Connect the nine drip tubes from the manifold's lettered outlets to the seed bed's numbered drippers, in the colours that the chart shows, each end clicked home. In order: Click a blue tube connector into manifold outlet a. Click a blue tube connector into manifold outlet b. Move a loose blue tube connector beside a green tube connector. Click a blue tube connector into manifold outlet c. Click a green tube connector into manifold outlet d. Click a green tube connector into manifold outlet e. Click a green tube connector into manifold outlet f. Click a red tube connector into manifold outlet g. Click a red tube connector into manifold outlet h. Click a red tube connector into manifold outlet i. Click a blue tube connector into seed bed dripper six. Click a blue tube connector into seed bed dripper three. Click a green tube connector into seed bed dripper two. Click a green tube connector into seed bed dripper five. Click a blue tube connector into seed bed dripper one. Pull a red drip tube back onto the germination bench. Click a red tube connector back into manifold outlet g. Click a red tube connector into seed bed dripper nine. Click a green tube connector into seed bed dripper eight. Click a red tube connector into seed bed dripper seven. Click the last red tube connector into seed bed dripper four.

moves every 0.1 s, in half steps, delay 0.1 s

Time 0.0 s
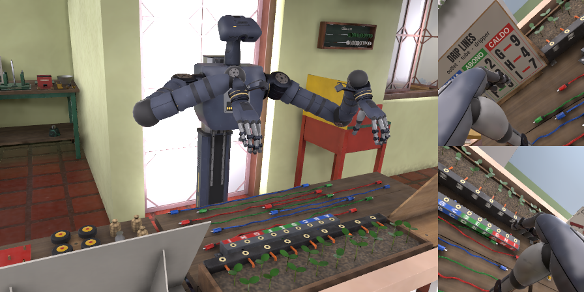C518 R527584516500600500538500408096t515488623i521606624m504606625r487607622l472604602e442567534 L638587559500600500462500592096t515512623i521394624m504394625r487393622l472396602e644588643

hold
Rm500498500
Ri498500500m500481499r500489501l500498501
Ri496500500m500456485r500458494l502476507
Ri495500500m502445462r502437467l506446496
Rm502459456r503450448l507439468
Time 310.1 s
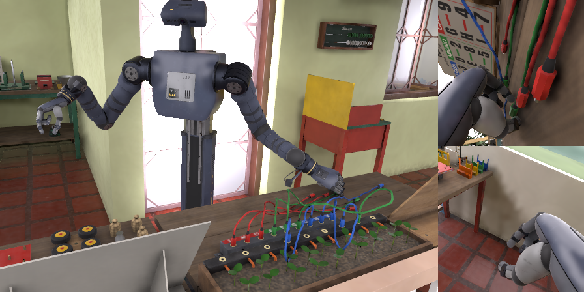C518 R341597570505592461416483448015t515525624i515568626m506543574r490540566l479539559e365610662 L622648565565568534447508584013t510473624i515434626m507457574r490460566l479461559e553611645

Lt505493500i502511499
Lt504494500i501511499
Lt504494500i502512499
Lt504494500i502512498
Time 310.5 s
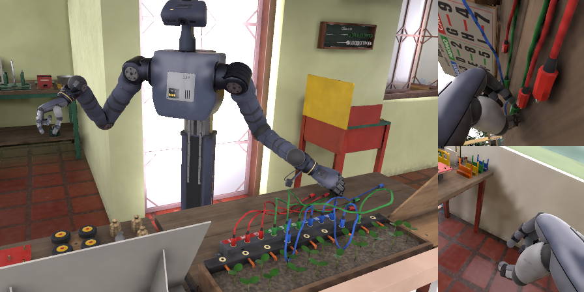C518 R341597570505592461416483448015t515525624i515568626m506543574r490540566l479539559e365610662 L623648564566568534447509585006t511467625i515437627m507457574r490460566l479461559e553611645

Lt504494500
Lt504497499i502512497
Lt504492497i502516495m500500499r500500499l500500499
Lt505488496i504521494m500500497r500500497l501500497
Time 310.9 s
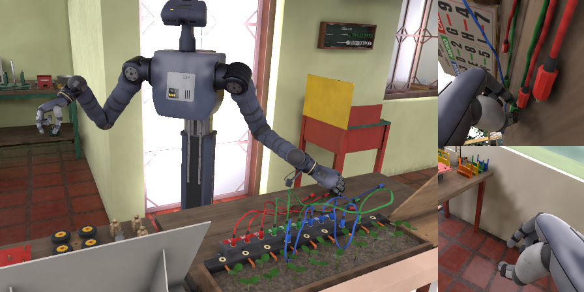C518 R341597570505592461416483448015t515525624i515568626m506543574r490540566l479539559e365610662 L623648565566567534447509584002t511465625i515439628m507457574r490460566l479461559e553611645

Lt504486496i504522493
Lm500500497r500500497l501499497
Lm500500497r500500497l501500497
Lm500500497l500500498
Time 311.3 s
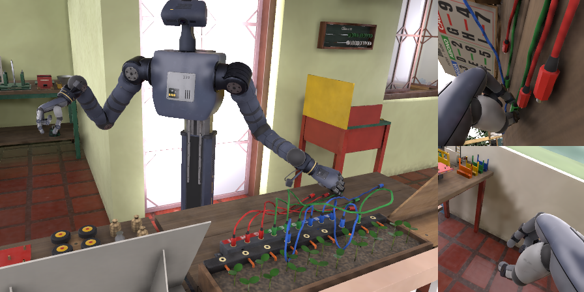C518 R341597570505592461416483448015t515525624i515568626m506543574r490540566l479539559e365610662 L623647565566567534447509584000t512464624i516441627m507457571r490460563l479461556e553611645

Lm500500497r500500497l500500498
hold
L500512506502498506500t504484495i504524492m500500497r499499497l500499498
L500500506497498513500t504483494i504525491m500500497
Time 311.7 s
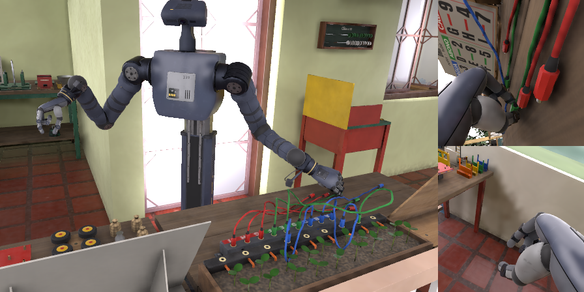C518 R341597570505592461416483448015t515525624i515568626m506543574r490540566l479539559e365610662 L623648565566567534447509584000t512464624i516441627m507456567r491460559l479461553e553611645

L499480502491500521500t505482494m500500497
L492454494486500526500m500499498r500499499l500499499
L481434484481500530500t503485495i503516494r500499499e533474508
L463432469479500530500t503490497i502512496m500499499l500499499e531482498
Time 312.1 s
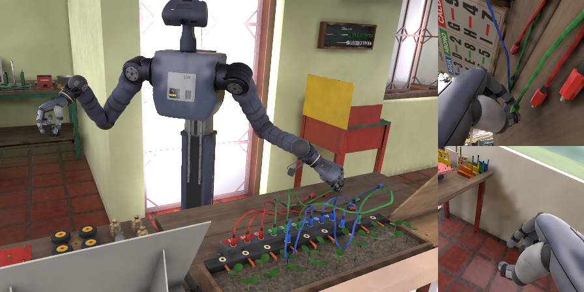C518 R342597569505592461416483448015t515525624i515568626m506543574r490540566l479539559e365610662 L621641564553580528445507583001t512466625i516443627m507456564r490459557l478459552e556608647

L448438460480500532500t503489497i502513496r500499499e522496482
L438448454482500532500t503486496
L433458451482500532500t503484495i502514495
L429466451480500532500t503483495i503516495r500499500
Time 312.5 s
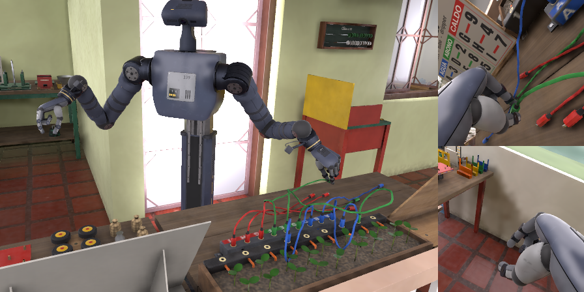C518 R341597569505592461416483448015t515525624i515568626m506543574r490540566l479539559e365610662 L608629554533593515444507582002t512467625i516443627m507455563r490458556l478459551e561607644

L429470452480500532500t503484495i502514495
L428472453480500532500t503488496i502512496
L427476451480498532500t503486496i502514496
L427478451479498530500t503488497i502512497
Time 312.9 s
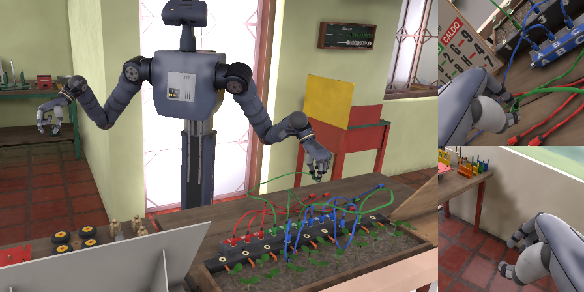C518 R341597570505592461416483448015t515525624i515568626m506543574r490540566l479539559e365610662 L591623543509600499442506581002t512466625i516443627m507455563r490457556l478459551e560612635

L429476451479498530500
L429478451480498532500m500500501
L428478449479496530500
L432476446479494530500e471522454
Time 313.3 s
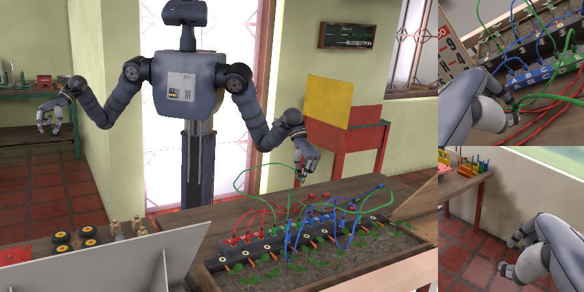C518 R341597569505592461416483448015t515525624i515568626m506543574r490540566l479539559e365610662 L574618531486598483439505579003t512467625i516444627m507455563r490457556l478459551e555618625

L433474443479494530500e469522452
L437472442479492528500
L440470439478488527500
L445468434478482525500
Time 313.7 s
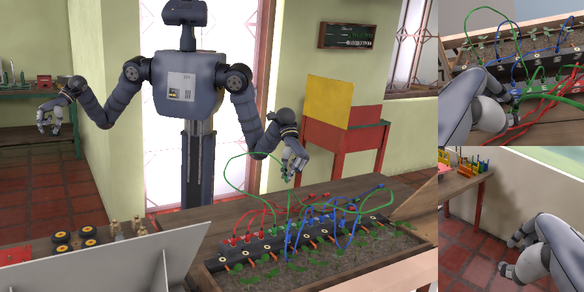C518 R341597569505592461416483448015t515525624i515568626m506543574r490540566l479539559e365610662 L559612518467588467434503575003t512467625i516444627m507455564r490457556l478459551e548623614

L452468428479478522500e464512441
L461468423484472519500e484502438
L473468420487468514500
L490472416488466509500
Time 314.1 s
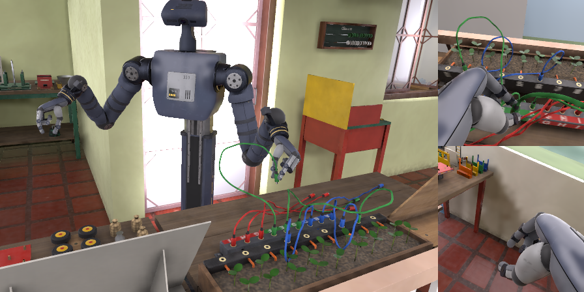C518 R341597569505592461416483448015t515525624i515568626m506543574r490540566l479539559e365610662 L549604501462577448420501560003t512467625i516444627m507455564r490457556l478459551e541625600

L504478412491464506500t504485496
L518492412495464503500
L534506417497464503500t504483495i502513496m500500499
L545526426497462503500t503481494i502515495e494484454
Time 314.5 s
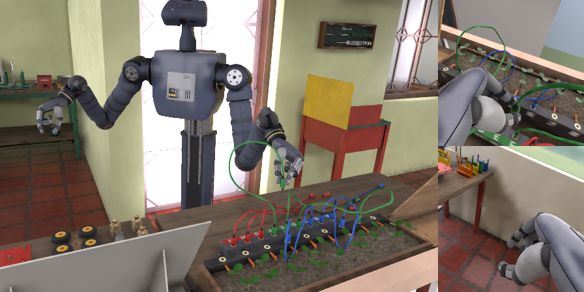C518 R341597569505592461416483448015t515525624i515568626m506543574r490540566l479539559e365610662 L551600481474572435407500537002t512467625i516444627m507455564r490457556l478459551e532623581

L548544438498462501500t504480493i503516494e511486470
L546562448499462498500i503517494e501492479
L539574459500462500500t505478492i503518493e485496483
L526572472500462500500e492494486
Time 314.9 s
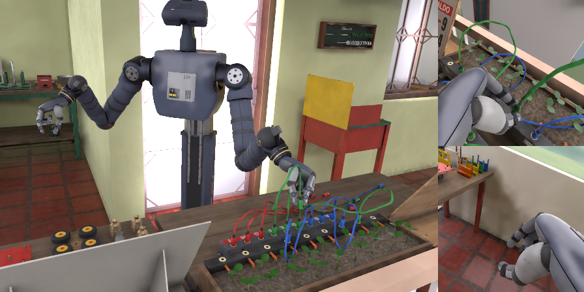C518 R342597570505592461416483448015t515525624i515568626m506543574r490540566l479539559e365610662 L562611467493571430400500509002t512468625i518446626m507455563r490457556l478459551e531620573

L514564484500462500500e493494487
L508548492500468500500i500519492e486494485
L503532495500476500500t505486496i499518493e492494486
L501516498500486500500t505491498i499513496e500496492
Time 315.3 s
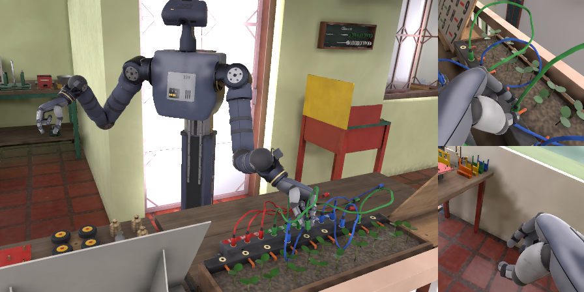C518 R341597569505592461416483448015t515525624i515568626m506543574r490540566l479539559e365610662 L565623464511571430401500484001t511465624i518443627m507455563r490457556l478459551e528619569

hold
hold
Lt503488497i502514496
hold
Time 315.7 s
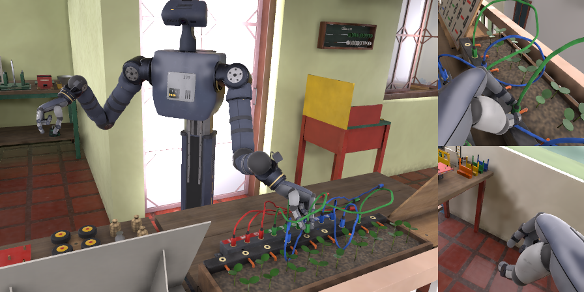C518 R341597569505592461416483448015t515525624i515568626m506543574r490540566l479539559e365610662 L566624464514571431402500480003t513468625i517444627m507455563r490457556l478459551e528618568

hold
hold
L502502501502500499500
L503506503504500501500
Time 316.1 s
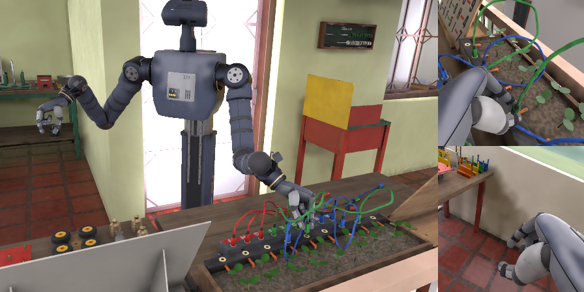C518 R341597569505592461416483448015t515525624i515568626m506543574r490540566l479539559e365610662 L566624464514571431402500480003t513468625i516445627m507455563r490457556l478459551e528618568

L503508503
L502510501
L501512502501500498500
L501510502
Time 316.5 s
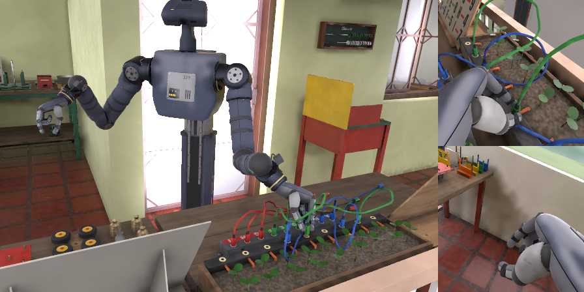C518 R341597569505592461416483448015t515525624i515568626m506543574r490540566l479539559e365610662 L566626464514572432402500480003t514468625i516445627m507455563r490457556l478459551e529618568

L500510500t502485496i502514495
Lt502483495i503516494
Lt502481494i503518493
Lt502480494i503520493
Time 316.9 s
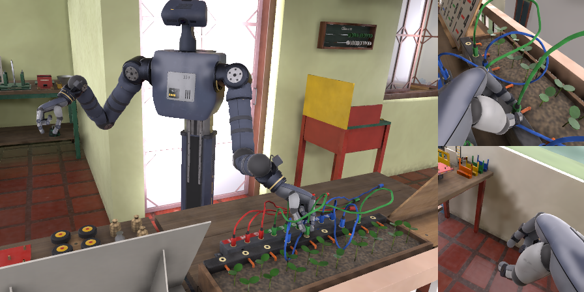C518 R341597570505592461416483448015t515525624i515568626m506543574r490540566l479539559e365610662 L566626464514572432402501480003t515468625i518445627m507455563r490457556l478459551e529618568

Lt502478493i502521492
Lt503471489i505529487
L500512500501500498500t504463483i508536480
L498518501502500493500t505462482i508537480
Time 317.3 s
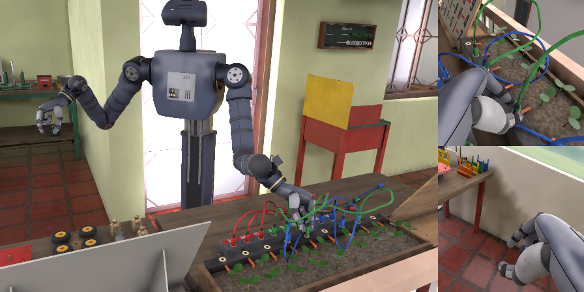C518 R341597570505592461416483448015t515525624i515568626m506543574r490540566l479539559e365610662 L566626464515572432402501480002t515468625i516446626m507455563r490457556l478459551e529618568

L498524501502500493500
L498526501503500495500t504462482
L499524498503500497500
L499522498
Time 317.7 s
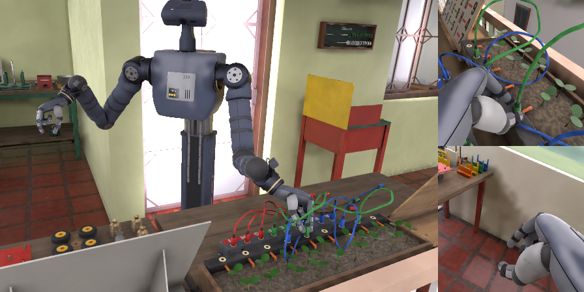C518 R341597570505592461416483448015t515525624i515568626m506543574r490540566l479539559e365610662 L566627465519571432402506480002t517467625i516446626m507455563r490457556l478459551e529619569

hold
hold
hold
L499524496504500501500
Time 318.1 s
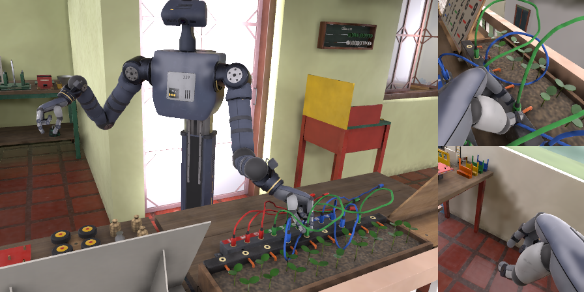C518 R341597570505592461416483448015t515525624i515568626m506543574r490540566l479539559e365610662 L566627465519571432402507480002t517467625i516446626m507455563r490457556l478459551e529619569

L499528496504500499500
L497532497505500497500
L497530497505500495500
hold
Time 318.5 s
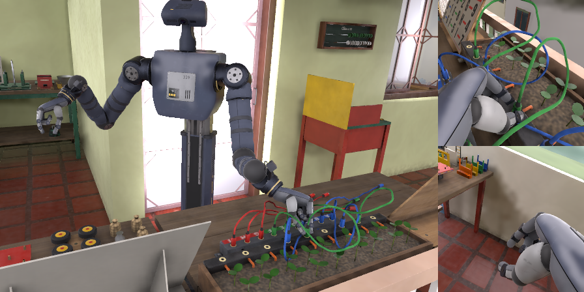C518 R341597570505592461416483448015t515525624i515568626m506543574r490540566l479539559e365610662 L566629464521571433403510480002t518467625i516445626m507455563r490457556l478459551e528619569

hold
hold
hold
L499518498504500507500
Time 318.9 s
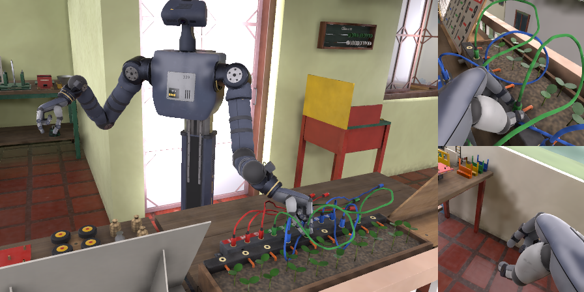C518 R341597570505592461416483448015t515525624i515568626m506543574r490540566l479539559e365610662 L566629464522570433403511480001t519467625i516445626m507455563r490457556l478459551e528619570

L501508498501500512500t501463483
L501504496501500510500t500472488i505527487m500500502r500501502l500501501
L501500498500500508500t498485495i502511495m500501506r500504504l501501503
L501500498t498504499i499491499m500503509r500502508l501502507
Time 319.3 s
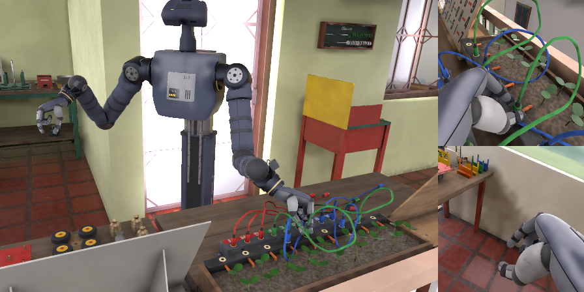C518 R341597570505592461416483448015t515525624i515568626m506543574r490540566l479539559e365610662 L566628464517572433402505480002t517467625i516444627m507455564r490458557l478459552e528619569

Lt498508499i499487498m500501509r500501507l500501505
Lt498509499i499486498m500501504r500500506
Lt499506500i499492500m500499502r500500504l500500502
Lt500502500i500498500r500500503
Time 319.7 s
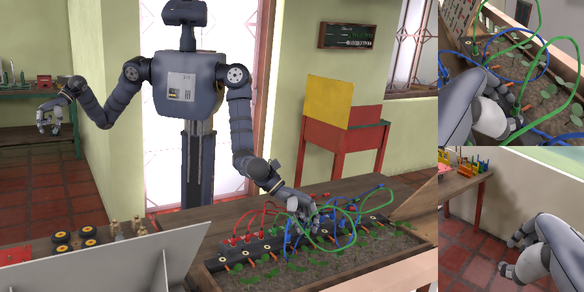C518 R341597569505592461416483448015t515525624i515568626m506543574r490540566l479539559e365610662 L566629464516572433402503480015t515474624i515431624m507457573r490460566l478461557e528618569

Li500502501
Lt500499500r499499501l500500501
hold
hold
hold
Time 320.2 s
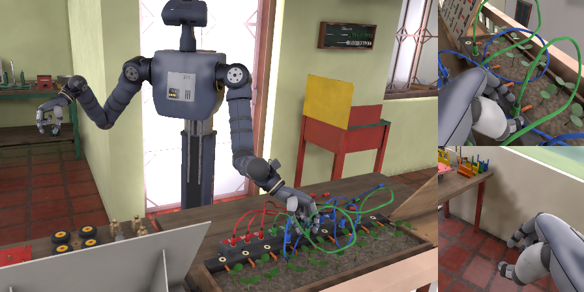C518 R341597569505592461416483448015t515525624i515568626m506543574r490540566l479539559e365610662 L566628464516572433402503480015t515475624i515432626m507457574r489460568l478461559e528618569

L498486509r500500499
L498470517502502499500
L501452529505504497500r501500499
L507436542511506495500r501500499e521502509
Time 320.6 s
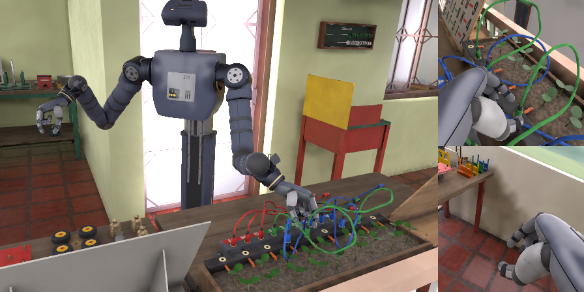C518 R341597569505592461416483448015t515525624i515568626m506543574r490540566l479539559e365610662 L566624467516573433402504481015t515475624i515432626m507457574r490460567l478461559e528619569

L514428554518510491500e534500512
L525426564522514490500e540498512
L535432569522514490500e547498514
L544440573522514488500e555496519
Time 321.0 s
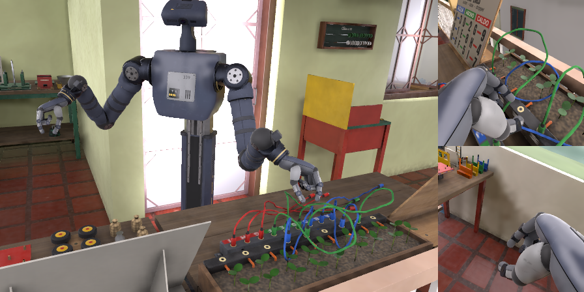C518 R341597569505592461416483448015t515525624i515568626m506543574r490540566l479539559e365610662 L570608480516580442401512490015t515475624i515432626m507457574r490460566l478461559e534619572

L551448575524514488500e558494524
L555456576524514489500e562490529
L560464577524514489500
L564470576524514488500
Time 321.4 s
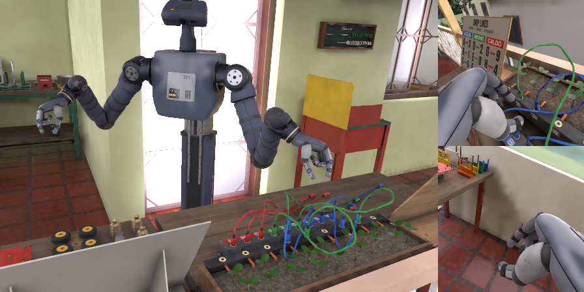C518 R341597569505592461416483448015t515525624i515568626m506543574r490540566l479539559e365610662 L581598497518587455402522503015t515475624i515432626m507457574r490460566l478461559e547618577

L568476575522514488500
L569480575522512490500
L569486575522512490500e550486555
L569490575522514488500e546486562
